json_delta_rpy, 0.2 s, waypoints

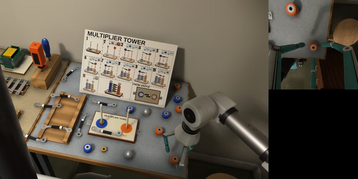R 373 -325 50, 0 0 -100, -45 -89 0, 62, tips 0 -37 200, 32 19 200, -32 19 200. Base. Camera -75 -163 870, 67 5 -74, 17 -98 9

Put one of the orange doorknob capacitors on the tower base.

{"arm": {"position": {"x": 0.5, "y": -0.2, "z": -2.4}, "rotation": {"roll": -0.1, "pitch": 0.0, "yaw": -0.3}, "grip": 0.36, "thumb": {"thumb_x": 0.0, "thumb_y": 0.1, "thumb_z": 0.0}, "index": {"index_x": 0.8, "index_y": 0.5, "index_z": 0.0}, "middle": {"middle_x": -0.2, "middle_y": 0.0, "middle_z": 0.0}}}
